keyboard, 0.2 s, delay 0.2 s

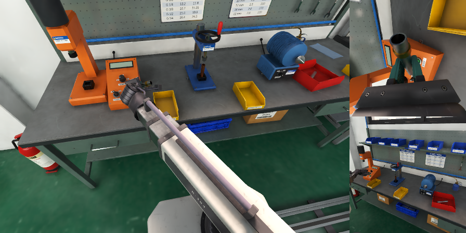R -174 496 608, -6 49 87, 31 84 -45, 21. Base. Camera 644, 0 76 65, 100 0 0

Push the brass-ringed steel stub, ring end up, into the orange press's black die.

> a42 r10 w7 i5 q8 l11 x21
